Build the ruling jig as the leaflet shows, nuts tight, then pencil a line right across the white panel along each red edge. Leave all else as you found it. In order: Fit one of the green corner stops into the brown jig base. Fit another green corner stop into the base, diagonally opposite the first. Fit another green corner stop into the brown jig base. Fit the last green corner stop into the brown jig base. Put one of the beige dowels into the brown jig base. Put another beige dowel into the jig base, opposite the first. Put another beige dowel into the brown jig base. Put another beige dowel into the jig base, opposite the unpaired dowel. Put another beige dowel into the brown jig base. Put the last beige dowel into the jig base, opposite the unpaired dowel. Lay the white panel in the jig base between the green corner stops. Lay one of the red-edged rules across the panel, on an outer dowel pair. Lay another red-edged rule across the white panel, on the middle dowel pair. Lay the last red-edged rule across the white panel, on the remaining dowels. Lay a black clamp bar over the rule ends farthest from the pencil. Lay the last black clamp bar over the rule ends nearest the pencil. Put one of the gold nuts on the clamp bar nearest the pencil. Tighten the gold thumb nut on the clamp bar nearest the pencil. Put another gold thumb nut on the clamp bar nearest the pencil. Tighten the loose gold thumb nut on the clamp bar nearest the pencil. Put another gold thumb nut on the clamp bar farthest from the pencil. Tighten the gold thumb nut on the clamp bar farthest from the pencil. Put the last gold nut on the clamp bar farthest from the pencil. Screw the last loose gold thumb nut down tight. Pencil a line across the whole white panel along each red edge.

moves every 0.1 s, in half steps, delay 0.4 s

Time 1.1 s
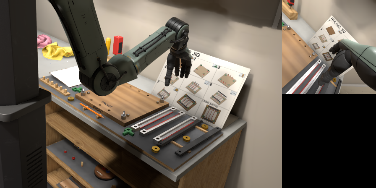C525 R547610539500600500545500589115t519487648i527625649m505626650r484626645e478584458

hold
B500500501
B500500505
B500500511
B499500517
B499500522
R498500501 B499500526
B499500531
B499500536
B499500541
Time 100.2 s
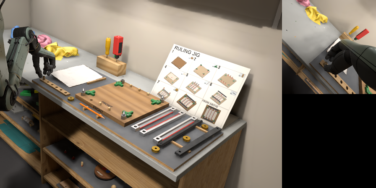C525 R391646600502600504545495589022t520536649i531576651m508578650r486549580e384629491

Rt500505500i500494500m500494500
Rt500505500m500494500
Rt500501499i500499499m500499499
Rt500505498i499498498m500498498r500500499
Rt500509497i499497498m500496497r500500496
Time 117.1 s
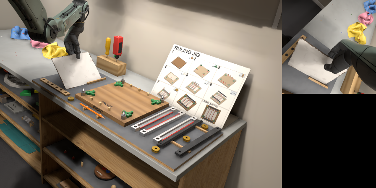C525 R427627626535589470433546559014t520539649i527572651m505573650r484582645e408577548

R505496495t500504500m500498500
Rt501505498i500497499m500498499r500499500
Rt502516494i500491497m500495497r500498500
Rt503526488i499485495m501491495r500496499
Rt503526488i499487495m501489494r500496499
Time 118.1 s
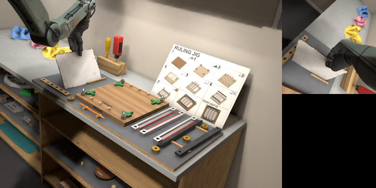C525 R431622623530592473432540561000t520550647i527567648m505567650r484579645e411579544

hold
R506492493506500508500r500498500
R511486490513500514500
R508482494515500516500
R498476501514500518500
R486456515513500516500i500488495r500498500
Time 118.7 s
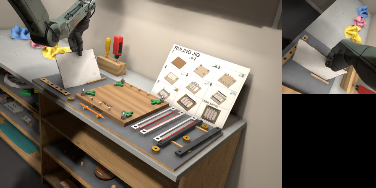C525 R431622622530592473431540561000t520551647i526567648m505566650r484574644e411579544

R478434521510504511500
R490434506507520506500
R508448485503538505500
R519458472501546502500t501523490i500487495r500498500
R527464467500550502500
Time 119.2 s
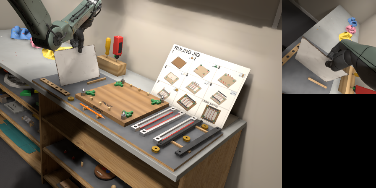C525 R430615623516598486427522564000t520551647i526568648m505565649r484572644e415581541

R532478463500552500500
R535490459500550500500
R536496455498550500500r500498500
R538496456498550500500
R538498454498550500500
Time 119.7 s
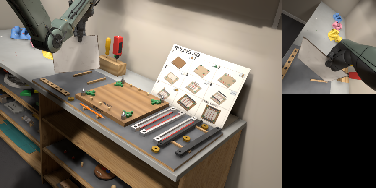C525 R432601619508599486452517586000t520551647i526568648m505565649r484570644e415583537

R538498456498550500500
R538498456500550500500r500498500
R538498454500550500500
R549498444499548498500
R559500436499546498500
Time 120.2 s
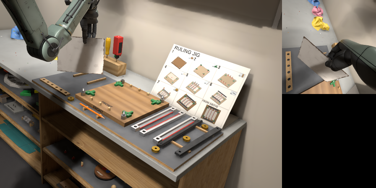C525 R441599609501599484493516598000t520551647i526568648m505565649r484568644e414589526

R569504431498536500500t500523489i500486494r500498500
R576504428498526500500
R578506427498518500500
R578508427498512500500t500523490r500498500
R578508427498510500500
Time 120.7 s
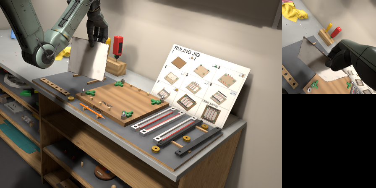C525 R454599593493599486543516589000t520551647i526568648m505565649r484566644e413593517

R576508428498510500500
R577508431498510500500r500498499
R575506432498510500500
R564506440499510498500
R548504454499508498500
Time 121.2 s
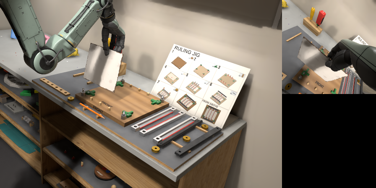C525 R475601573490599487558517580000t520551647i526568648m505565649r484563644e418594509

R527502476
hold
hold
hold
hold
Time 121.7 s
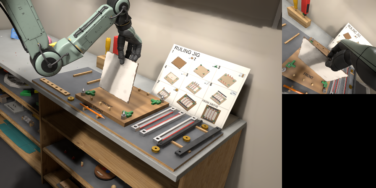C525 R492603557489599488565517574000t520551647i526568648m505564649r484562644e424593504

hold
R497504495503494503500
R496510493505488503500
R494514490505484505500
R494514490505484505500
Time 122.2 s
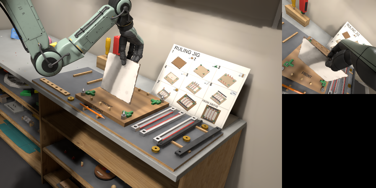C525 R494603555489599487565517574000t520551647i526568648m505564649r484562644e424593504

R494514490505486505500t499522490m501491496
R496514493505486505500
R497508495
R498502500501498502500
hold
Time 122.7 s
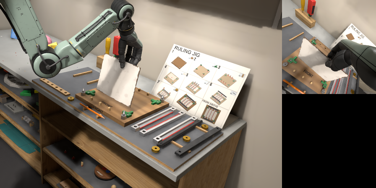C525 R493606553487599490555516582000t520551647i526568648m505564649r484562644e424593501

hold
R498504500
R497508497
R497512497
R499514498500500498500
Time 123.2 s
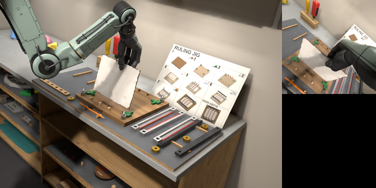C525 R492608552485598491551516585000t520550647i526568648m505564649r484562644e424594500

R499514498
R497510497
R499506498
hold
hold
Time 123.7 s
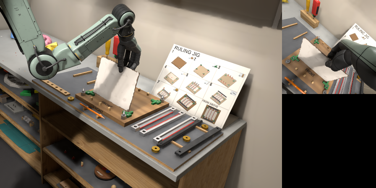C525 R492611552485599491551515585000t520550647i526568648m505564649r484562644e422594499

hold
R510504509498500501500t499511496i500493498m500495498
R520508517495500503500t499500500i500499500m500499500r500499500
R525512523495500503500t500499500i500501500m500501500r500501500
R523516524495500503500
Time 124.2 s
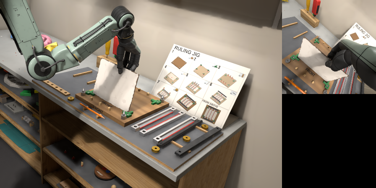C525 R491612551485599491551515585000t520550647i526568648m505564649r484562644e421595498

R521522524496500501500t500500499i500501500m500501500r500502500
R521526524496502501500t500499500i500501500m500501500r500502500
R522530526494506499500t500495500i500505500m500506500r500506500
R522532528494506499500t499487500i500512500m500512499r500511501
R522536526494506499500t499484501i501515501m500514500r500515501
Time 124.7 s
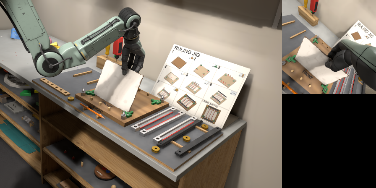C525 R497615556483598487550520584001t520548648i526570649m505566650r484563644e426592502

R519536523495508497500t500485501i501514501m500513500r500515501
R516538518497508497500t500487501i501512501m500511501r501511500
R515538516499506498500t500489500i500511500m500510500r500514500
R511540515499504496500t500489500i500513500m500511500r500513500
R509542513499504496500t500488500i500515500m500511500r500512500
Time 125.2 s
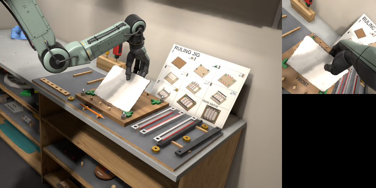C525 R503624563482597482554525580028t519535648i527584649m505579649r484577645e430590507

R506542510499506496500t500488500i500517499m500511500r500511500
R502540507501506494500t500489500i500510500m500510500r500510500
R500536502504504493500i500502500r500509500
R500530500i500496500r500506500
R500524500503500495500i500495500
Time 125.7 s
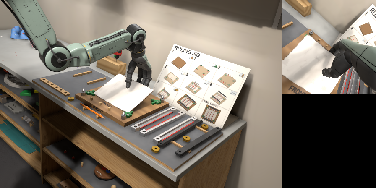C525 R507635567482596480559526577065t519517649i527605650m505596650r484597645e430589509

R501516502505500495500r500500501
R503510503i500497500r500498500
R505506505503500497500r500497500
R506502508i500498501
R506500508
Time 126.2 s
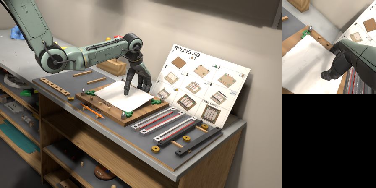C525 R507643568486598483562522576080t519508649i527609649m505605650r484608645e427591507

R506500508i500500501
R506500508
R505498505i500500499
R503498503i500498499
R500490502
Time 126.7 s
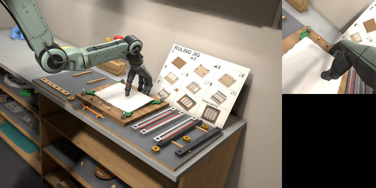C525 R509645570488598485562519576079t519507649i527606650m505605650r484606645e427591508

R500476500i500499500
R500458500
R500450500
R500466500
hold
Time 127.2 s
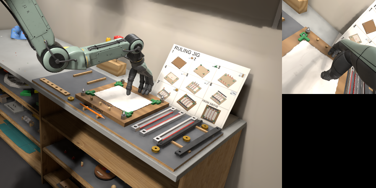C525 R510643571488598485562519576078t519507649i527605650m505605650r484606645e429590509

hold
hold
Rt500499500i500501500
Rt500495501i501506501m501503500r500492499
Rt500488501i502512501m501510501r500467488
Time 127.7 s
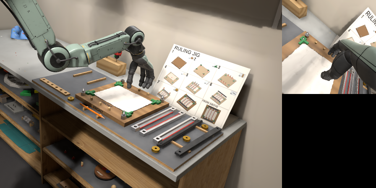C525 R510636571488598485562519576078t519507649i527605650m505605650r484606645e429590509

Rt500483499i503517499m502517500r502446460
Rt500485498i502510500m502517500r503455444
Ri501506499r503478454
Ri501503499
Rr500499492
Rr500501494
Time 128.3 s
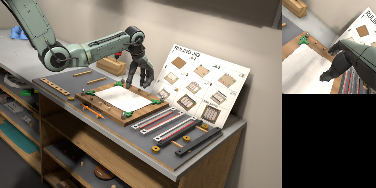C525 R510636571488598485562519576102t519496649i529618651m506615651r484569630e429590509

R504494493502508499500t500503501i500494501m500497500
R511484482505522497500t500507501i500490501m500493500
R516484467506536493500t500510501i500488501m500490500
R521492456506548491500t500511500i500489500m501489500
R527500449507556489500t500510500i500490500m501489500
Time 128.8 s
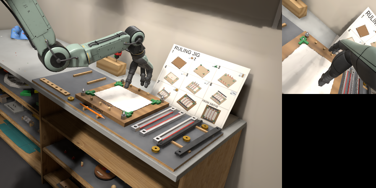C525 R510636571488598485562519576115t519487647i531625649m508625650r487548582e429590509

R528504447507558487500t500510500i500490500m500490500
R527506449505558487500t500510500i500490500m500490500
R527508451503558486500t500511500i500489500m500489500
R527510451499558485500t500511500i500489500m500489500
R527512451498558485500t500511500i500489500m500489500
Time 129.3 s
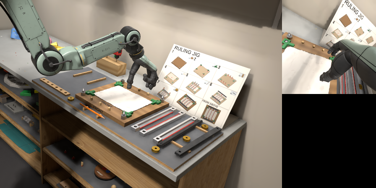C525 R515633562491599495586510549090t519501649i531608650m508612650r487549580e424593504

R526516453498560485500t500510500i500489500m500489500
R526518453496560484500t500509500i500489500m500489500
R526520453493558486500t500509500i500489500m500489500
R526522453493558486500t500510500m500489500
R527520457493554488500t500510500i500494500
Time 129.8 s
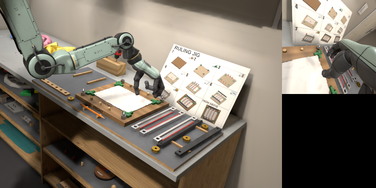C525 R523635548503600500600497496057t519517649i531591650m508595650r487549580e418595502

R523518466492546492500t500511500i500496500m500494500
R514512477493530494500t501502499i500497499m500497499
R505504489497514497500t501510497i499492498m500492497r500500498
R500500498t500501500i500499500m500498500r499500500
Rt500502500i499500500m500499500
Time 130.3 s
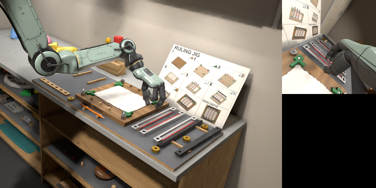C525 R530640535513599492582484445027t519531649i531576650m508578650r487549580e423593506

Rt501511497i499495498m499495498r500500498
Rt500499501i500502501m500501501r500500501
Rt500502500i501500500m500499500r501500500
R500502500t499494503i501505502m500504502r500500502
Rt500497501
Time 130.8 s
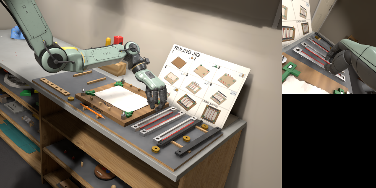C525 R532642532515598488573481434014t520539648i530572649m508572649r486549579e427591509

hold
Rt500499500
hold
R498504500
R498520501
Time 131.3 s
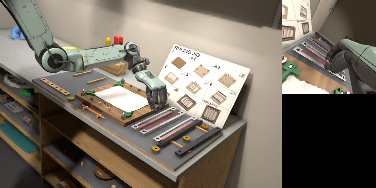C525 R533642532515598487573481434014t520540649i531573650m508573650r486549580e427591509

R498538501
R500538500
R502528499
R502518499
R500514498
R503510497
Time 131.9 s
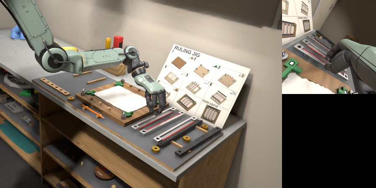C525 R532648532514598487573481434015t520539649i531573650m508573650r486549580e427591509

R505508495
R505506497
hold
hold
Ri500495500m500496500
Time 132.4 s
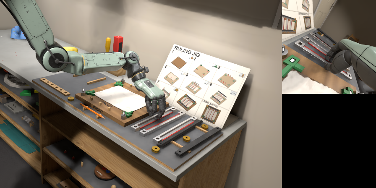C525 R533652531514598487573481434015t519539649i531573650m508573650r486549580e428590509

Ri500494500m500495500
Ri500493500m500495500
Ri500493500m500495500
Ri500494499m500495500
Rm500494500
Rt501505499i499497499m500498499
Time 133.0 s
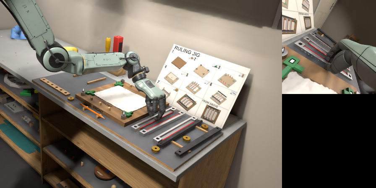C525 R533652531514598488573481434012t519539649i531570651m508570650r486549580e428590509

R498506500t501513496i499495498m500497497r500500497
Rt502519494i498492497m500495496r500500496
Rt502519494i498490496m500494497
Rr500500497
Rm499495498r500500497
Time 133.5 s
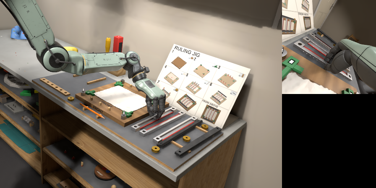C525 R534652531515598487573481434007t519538649i531563650m508565650r486549580e428590509

Rr500500497
Rr500501497
Rr500501497
R500502500
R500498500r500501497
R500488500
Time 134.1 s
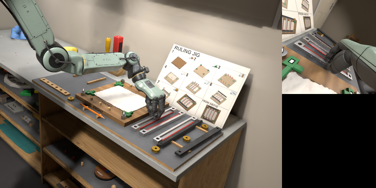C525 R533652531515598487573481434004t519540648i531563650m508564649r486549574e428590509

R500478498
R490462506r500501498
R474442520
R462428536
R452422546
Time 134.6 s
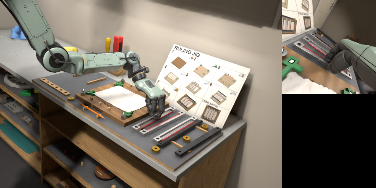C525 R533652531514598487573481434004t519540648i531563650m508564649r486550570e428590509

R439440555
R428474565
R423506569
R423530569500500500500
R434542560
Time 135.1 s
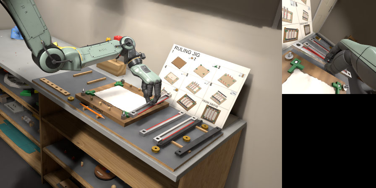C525 R526636538515598488573481434004t519540648i531562650m508565649r486551567e423592510

R450542545
R469530527
R487514511
hold
hold
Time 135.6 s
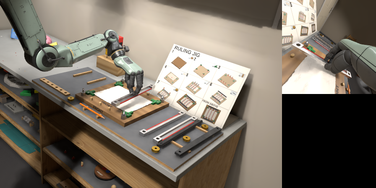C525 R507638555516598488573480434004t519540648i531562650m508565649r486551567e416593514

hold
hold
R500500498500502500500
R503502497500506502500
R505504497498510501500
